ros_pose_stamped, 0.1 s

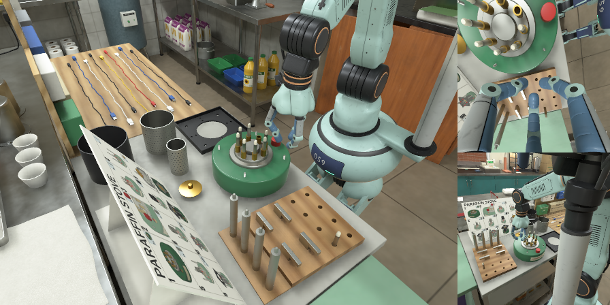R 341 72 182, 0 -1 -100, -65 76 -1, 21, tips 0 -19 147, 16 9 147, -16 9 147. Base. Camera 789 478 627, -43 -64 -64, -83 56 0
pose: {position: {x: 0.3413, y: 0.0718, z: 0.1821}, orientation: {x: 0.347, y: -0.938, z: 0.006, w: 0.004}}
gripper: {position: 0.0211}
thumb: {thumb_x: 0.0000, thumb_y: -0.0186, thumb_z: 0.1468}
index: {index_x: 0.0162, index_y: 0.0092, index_z: 0.1467}
middle: {middle_x: -0.0159, middle_y: 0.0094, middle_z: 0.1465}
base: {forward: 0.0000, left: 0.0000, turn_left: 0.000}

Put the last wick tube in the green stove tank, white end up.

pose: {position: {x: 0.3488, y: 0.1382, z: 0.1701}, orientation: {x: 0.183, y: -0.983, z: -0.001, w: 0.004}}
gripper: {position: 0.0218}
thumb: {thumb_x: 0.0000, thumb_y: -0.0188, thumb_z: 0.1470}
index: {index_x: 0.0166, index_y: 0.0094, index_z: 0.1469}
middle: {middle_x: -0.0163, middle_y: 0.0097, middle_z: 0.1467}
base: {forward: 0.0001, left: 0.0001, turn_left: 0.000}
